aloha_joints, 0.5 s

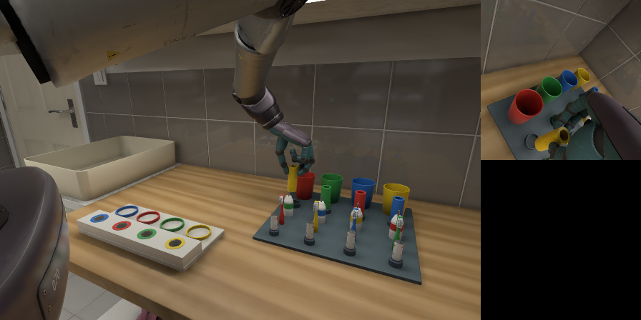R joints -6 73 56 69 82 -74 -71, 642 279 115, 0 0 -100, 85 -53 0, 16, tips 15 30 123, 21 61 125, 4 61 126, -10 40 66, -21 39 59. Torso joints 763. Base. Camera 196 -241 351, 46 84 -29, 87 -49 -3
[-0.107, 1.268, 0.973, 1.210, 1.435, -1.298, -1.241, 0.17, 0.015, 0.030, 0.123, 0.021, 0.061, 0.125, 0.004, 0.061, 0.126, -0.010, 0.040, 0.066, -0.021, 0.039, 0.059, 0.763, 0.000, 0.000, 0.000]

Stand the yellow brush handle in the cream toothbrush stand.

[-0.027, 1.120, 1.035, 1.605, 1.457, -1.376, -0.993, 0.02, 0.016, 0.038, 0.121, 0.020, 0.054, 0.123, 0.004, 0.060, 0.125, -0.010, 0.040, 0.067, -0.021, 0.039, 0.060, 0.763, 0.000, 0.000, 0.000]
